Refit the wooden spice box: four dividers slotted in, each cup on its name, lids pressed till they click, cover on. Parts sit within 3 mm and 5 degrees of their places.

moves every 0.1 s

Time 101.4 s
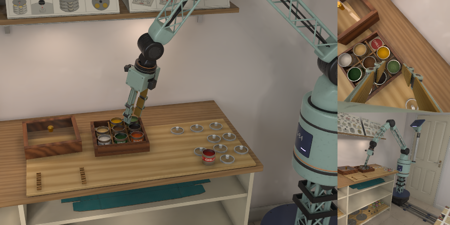C527 R465735706478597514554500584065e561564700

R518473487
R532481475
R543492466500500499500
R549501460
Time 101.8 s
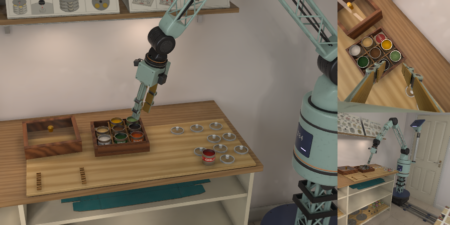C527 R475727699477596514554501584065e571555695

R552502459
R554503458
R553503459
R554503459
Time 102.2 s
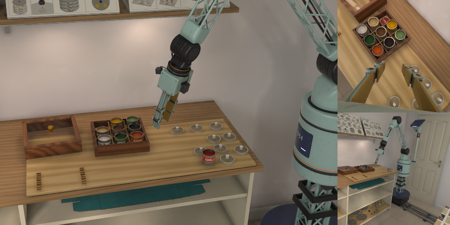C527 R499728680476596514554501584065e581548684

R553503459
R553504459
R553504459
R554503460
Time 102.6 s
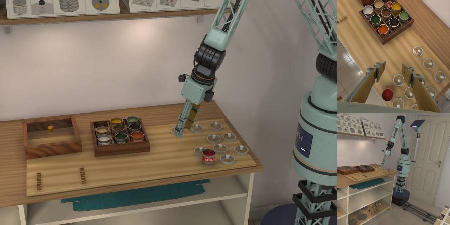C527 R521729663476596514554501584065e592543673

R552504461
R545506466
R537508473
R525511483
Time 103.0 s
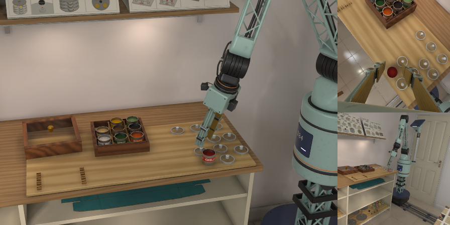C527 R539730649476596515554501584065e601541662

R514511491
R505508497
R502504499
hold
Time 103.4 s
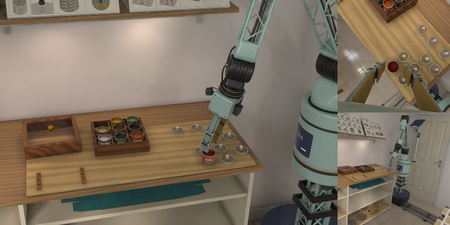C527 R543733647478596514554500584065e600542659

R500501500
hold
hold
hold
